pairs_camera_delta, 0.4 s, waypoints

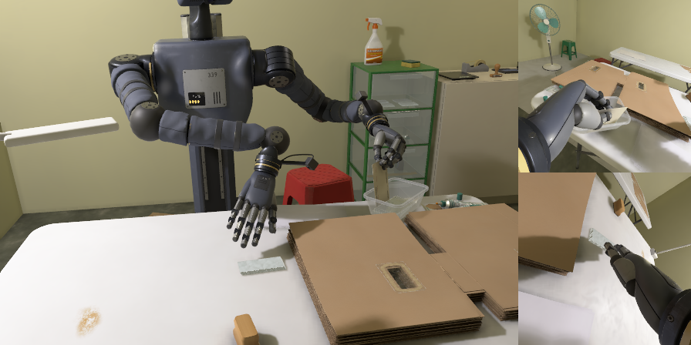R -6 138 1092, -20 89 40, -20 36 -91, 30, tips 55 104 75, 27 143 97, 4 153 102, -17 145 98, -40 123 85. L 331 -25 1220, -40 83 -38, -76 -7 65, 0, tips 15 -41 124, 24 -52 125, 6 -53 124, -10 -43 56, -22 -42 51. Camera 550, -3 -93 -36

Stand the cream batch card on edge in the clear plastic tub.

R: position x=+0 y=+0 z=+0 grip=-1 index index_x=+1 index_y=+0 index_z=+0 middle middle_x=+0 middle_y=+0 middle_z=+0 ring ring_x=+0 ring_y=+0 ring_z=+0 little little_x=+0 little_y=+0 little_z=+0 | L: position x=-5 y=+1 z=+7 rotation rx=-2.9 ry=+1.1 rz=-2.7 grip=+1 thumb thumb_x=+2 thumb_y=-9 thumb_z=-3 index index_x=-1 index_y=+5 index_z=-2 middle middle_x=+0 middle_y=+4 middle_z=-2 ring ring_x=+0 ring_y=+1 ring_z=+0 little little_x=+0 little_y=+0 little_z=+0
